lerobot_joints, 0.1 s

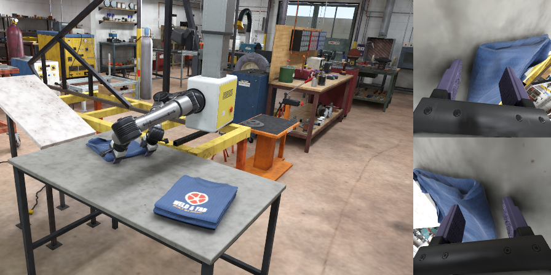R joints 76 -19 -116 96 52 -105 57, 341 143 35, 58 -27 -77, -69 33 -64, 60. L joints 58 77 -94 125 28 -35 -38, 426 322 35, 58 -27 -77, 69 -33 64, 61. Torso joints 320. Base. Camera -680 1681 762, 36 -87 -32, -91 -40 7
{"right_j1.pos": 76.2, "right_j2.pos": -18.8, "right_j3.pos": -115.8, "right_j4.pos": 96.4, "right_j5.pos": 52.1, "right_j6.pos": -104.8, "right_j7.pos": 57.0, "right_grip.pos": 64, "left_j1.pos": 57.7, "left_j2.pos": 76.8, "left_j3.pos": -94.4, "left_j4.pos": 125.4, "left_j5.pos": 27.7, "left_j6.pos": -35.0, "left_j7.pos": -37.6, "left_grip.pos": 64, "t1.pos": 319.9, "forward.pos": 0.0, "left.pos": 0.0, "turn_left.pos": 0.0}

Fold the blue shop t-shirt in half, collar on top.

{"right_j1.pos": 77.1, "right_j2.pos": -17.6, "right_j3.pos": -116.1, "right_j4.pos": 96.1, "right_j5.pos": 52.3, "right_j6.pos": -102.7, "right_j7.pos": 56.1, "right_grip.pos": 65, "left_j1.pos": 60.7, "left_j2.pos": 74.7, "left_j3.pos": -96.6, "left_j4.pos": 123.6, "left_j5.pos": 29.0, "left_j6.pos": -35.6, "left_j7.pos": -37.7, "left_grip.pos": 64, "t1.pos": 319.7, "forward.pos": 0.0, "left.pos": 0.0, "turn_left.pos": 0.0}
